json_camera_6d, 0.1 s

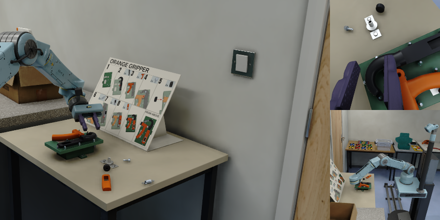R -268 58 1361, 39 74 -55, -86 8 -50, 34. Base. Camera 544, 6 -96 -28
{"arm": {"position": [-0.268, 0.058, 1.361], "rotation": [0.323, -0.666, -0.673, -0.863, 0.085, -0.498], "gripper": 0.034}, "base": [0.000, 0.000, 0.000]}

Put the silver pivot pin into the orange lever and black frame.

{"arm": {"position": [-0.232, 0.067, 1.343], "rotation": [0.338, -0.425, -0.840, -0.915, 0.062, -0.399], "gripper": 0.034}, "base": [0.000, 0.000, 0.000]}
